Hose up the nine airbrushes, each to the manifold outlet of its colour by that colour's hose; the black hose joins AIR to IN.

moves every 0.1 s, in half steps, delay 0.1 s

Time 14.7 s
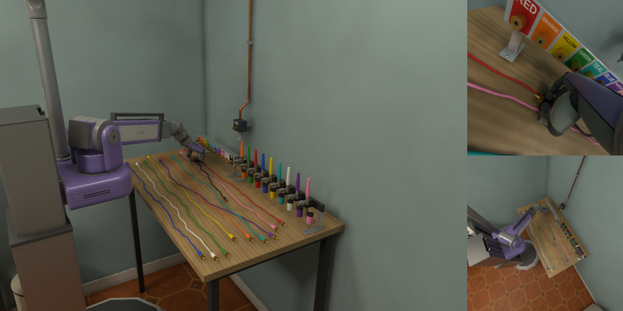C521 R454687700495600499594505534000t518540603i519559602m507533580r492530572l483531564e422629665

R495478496t504524481i505479485m500499496r500499496l501499496
R488454491501502498500t504524480m500499496r500499496l501500497
R482432486501506498500t504524479m500499496r500499496
R484416475500516500500m500500496r500500496l500501499
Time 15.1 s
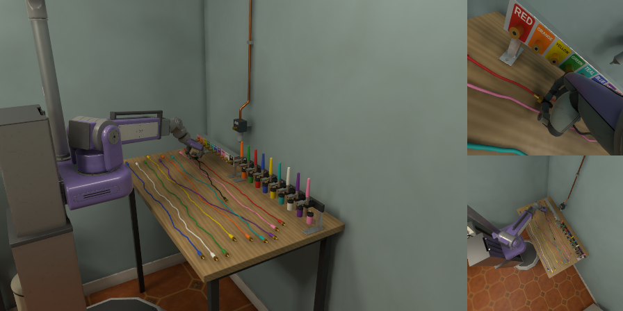C521 R453681699496600499594504533000t518540604i519559603m507532575r492529568l484530559e421626664

R494402461501532503500
R506398445500546504500m500501498r499500497l500501499
R520402433500556506500m500501498r499500497
R533414427499562508500
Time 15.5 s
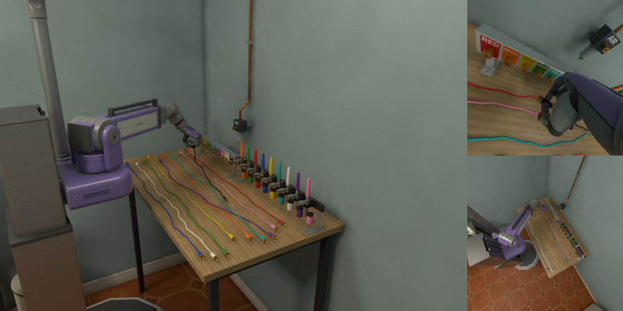C521 R452661691494600501599506509000t518540604i519559603m507532571r492529565l483531557e418610661

R541430421501564509500
R544448418502564507500
R551468412502566507500
R556490410502566507500
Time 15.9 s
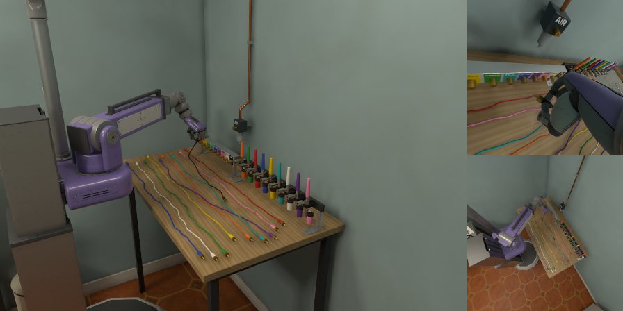C521 R460648675489599506593512467000t518540604i519559603m507533570r492529564l483531557e425598656

R559514409503566508500
R559536413504564506500
R561554414504564506500
R564564424503558503500
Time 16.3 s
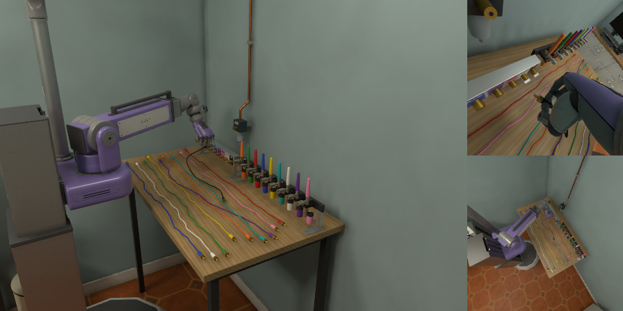C521 R472652659489598515569518430000t518540604i519559603m507533570r492529564l483531557e439598649

R566572435503550503500
R561566459502538501500
R549548485502520501500
R532526500500508500500
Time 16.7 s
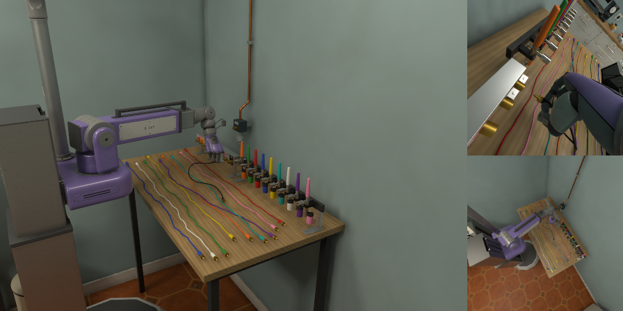C521 R485666648492598520543521412000t518540604i519559603m507533570r492529564l483531557e455609643

hold
R503500499
hold
hold
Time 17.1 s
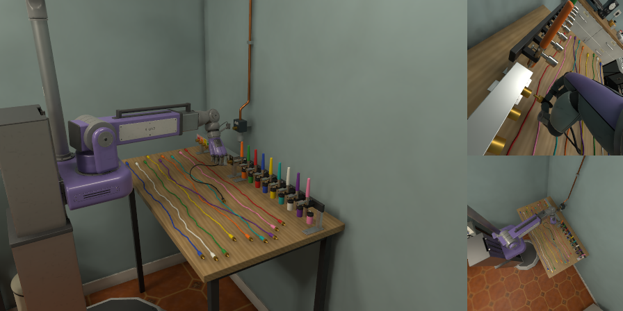C521 R488668649492598520541521411000t518540604i519559603m507533570r492529564l483531557e459612644

hold
hold
hold
R499500502
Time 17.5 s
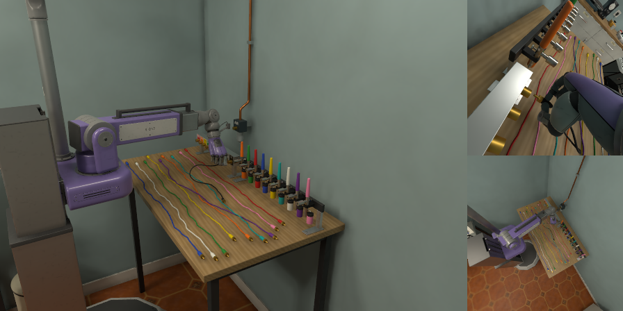C521 R488668649493598520541521411000t518540604i519559603m507533570r492529564l483531557e459612644

R500500504
R504498506
R507498505
R507498503
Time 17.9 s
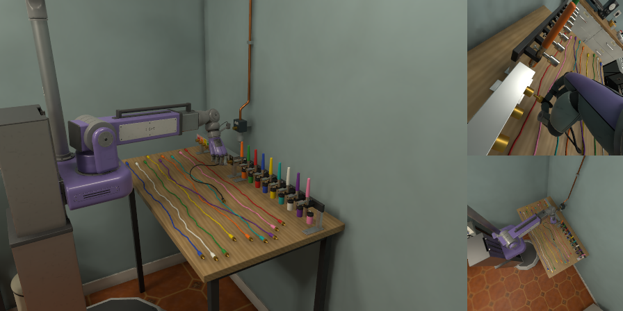C521 R488668650493598520541521411000t518540604i519559603m507533570r492529564l483531557e459612645

R508498501
R508498501
R507498503
hold
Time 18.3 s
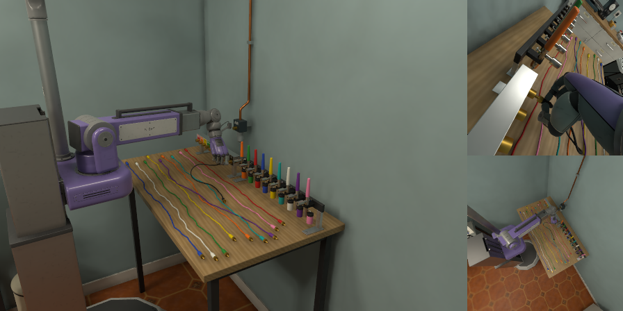C521 R490668651492598520541521411000t517540604i519559603m507533570r492529564l483531557e461612646

hold
hold
R499500497
R493500495
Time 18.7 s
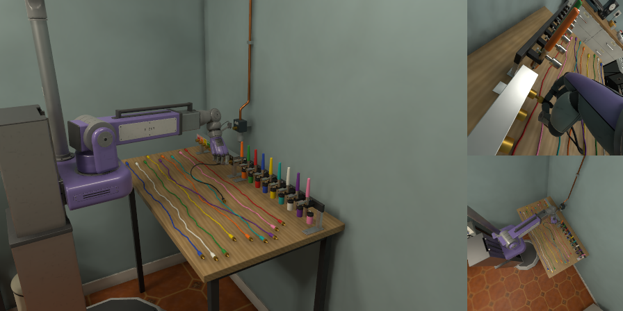C521 R490668651493598520541521411000t516540604i519559603m507533570r492529564l483531557e461612646

R490500492
R488498491
R492498493
hold
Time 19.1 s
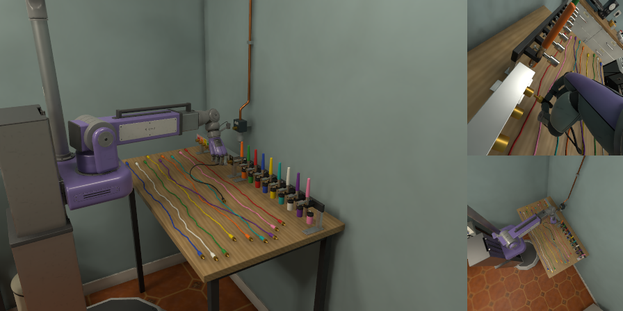C521 R488668650493598520541521411000t517540604i519559603m507533570r492529564l483531557e459612645

hold
hold
hold
R500496500505496493500
R502494501507494488500
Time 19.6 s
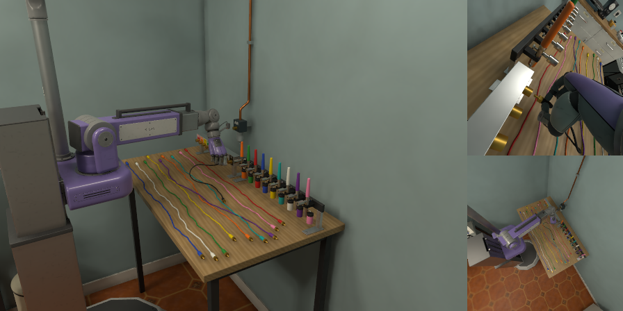C521 R488668650493598520541521411000t517540604i519559603m507533570r492529564l483531557e459612645

R504494501
R506496502501498496500
R507498503
R508498501
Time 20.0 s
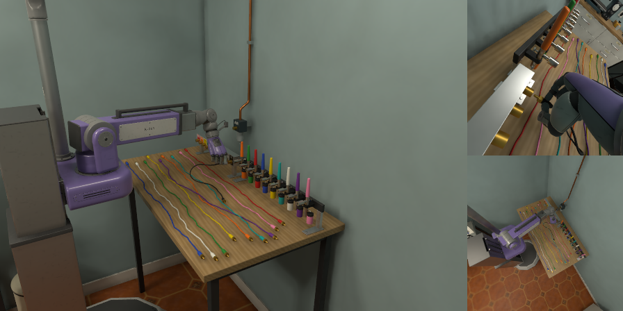C521 R489668650497597523545522413000t517540604i519559603m507533570r492529564l483531557e457611644

R508498501
R507498503
R506498502
hold
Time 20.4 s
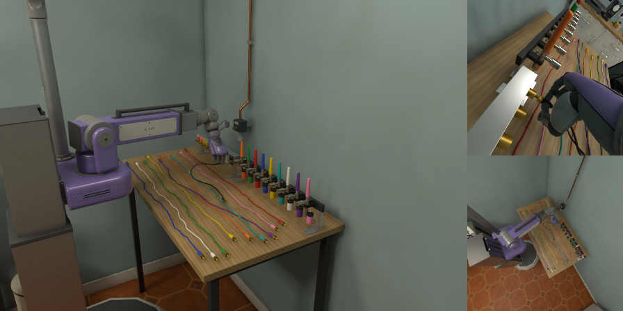C521 R490668651497597523545521413000t517540604i519559603m507533570r492529564l483531557e458611644

hold
hold
R509500504
R514500508
R519502512
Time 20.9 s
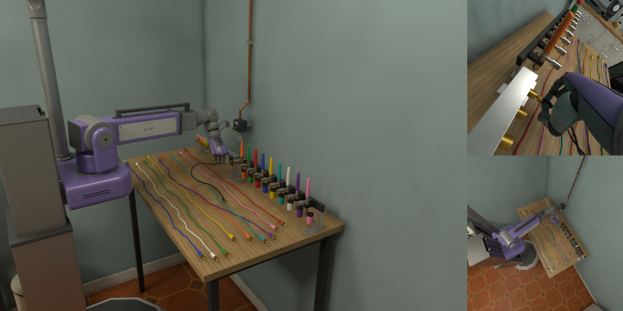C521 R490668651497597523545521413000t517540604i519559603m507533570r492529564l483531557e458611645

R522502515
R523504518
R523504518
hold
